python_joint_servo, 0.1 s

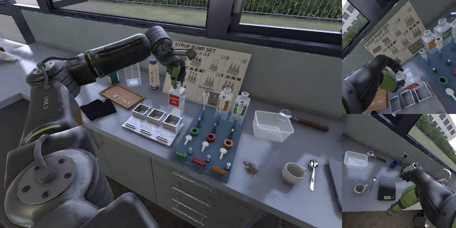R joints 98 23 -61 80 -120 100 -133, 584 -108 372, 0 0 -100, 100 0 0, 96, tips 15 -12 123, 21 106 124, 4 106 125, -13 107 122, -28 104 102. L joints 90 81 -79 97 68 -70 38, 499 495 223, 2 0 -100, -94 -35 -2, 20, tips 15 -29 124, 25 -64 126, 6 -64 125, -10 -42 57, -22 -41 51. Torso joints 451. Base. Head 48 41. Camera 80 66 579, 50 56 -66, 74 -67 0
right.servo_j([1.704, 0.400, -1.061, 1.395, -2.090, 1.748, -2.316])
right.gripper.move(0.096)
right.move_thumb(0.015, -0.012, 0.123)
right.move_index(0.021, 0.106, 0.124)
right.move_middle(0.004, 0.106, 0.125)
right.move_ring(-0.013, 0.107, 0.122)
right.move_little(-0.028, 0.104, 0.102)
left.servo_j([1.563, 1.419, -1.375, 1.695, 1.194, -1.222, 0.670])
left.gripper.move(0.020)
left.move_thumb(0.015, -0.029, 0.124)
left.move_index(0.025, -0.064, 0.126)
left.move_middle(0.006, -0.064, 0.125)
left.move_ring(-0.010, -0.042, 0.057)
left.move_little(-0.022, -0.041, 0.051)
torso.move(0.451)
base.move(0.000, 0.000, 0.000)
head.move(0.840, 0.712)

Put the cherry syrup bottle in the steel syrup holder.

right.servo_j([1.704, 0.398, -1.062, 1.391, -2.092, 1.746, -2.317])
left.servo_j([1.549, 1.499, -1.365, 1.828, 1.199, -1.241, 0.723])
left.gripper.move(0.005)
left.move_thumb(0.018, -0.054, 0.115)
left.move_index(0.022, -0.048, 0.120)
left.move_middle(0.005, -0.053, 0.120)
left.move_ring(-0.010, -0.043, 0.056)
left.move_little(-0.021, -0.041, 0.051)
